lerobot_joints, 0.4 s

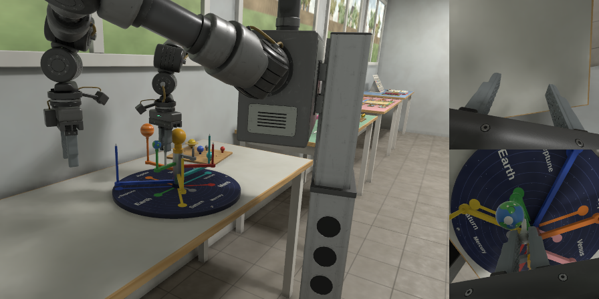R joints 107 -2 -109 108 -66 10 -48, 419 1 174, 0 0 -100, 92 -39 0, 14. L joints 125 48 -131 114 -69 16 -159, 472 371 232, 0 0 -100, -77 64 0, 65. Torso joints 721. Base. Camera -93 995 469, 29 -92 -26, -95 -30 3
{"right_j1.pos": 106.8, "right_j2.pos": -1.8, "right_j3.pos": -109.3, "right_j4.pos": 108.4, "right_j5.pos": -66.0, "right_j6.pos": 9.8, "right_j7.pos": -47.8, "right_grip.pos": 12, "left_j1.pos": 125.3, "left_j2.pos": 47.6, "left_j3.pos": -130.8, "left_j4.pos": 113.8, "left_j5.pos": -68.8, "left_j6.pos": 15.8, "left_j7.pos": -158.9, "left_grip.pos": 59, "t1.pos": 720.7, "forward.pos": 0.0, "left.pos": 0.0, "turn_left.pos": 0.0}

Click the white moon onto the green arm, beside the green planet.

{"right_j1.pos": 105.3, "right_j2.pos": -2.1, "right_j3.pos": -110.4, "right_j4.pos": 107.7, "right_j5.pos": -65.5, "right_j6.pos": 8.6, "right_j7.pos": -48.5, "right_grip.pos": 0, "left_j1.pos": 125.2, "left_j2.pos": 47.4, "left_j3.pos": -130.8, "left_j4.pos": 113.3, "left_j5.pos": -68.8, "left_j6.pos": 16.1, "left_j7.pos": -159.3, "left_grip.pos": 59, "t1.pos": 719.4, "forward.pos": 0.0, "left.pos": 0.0, "turn_left.pos": 0.0}
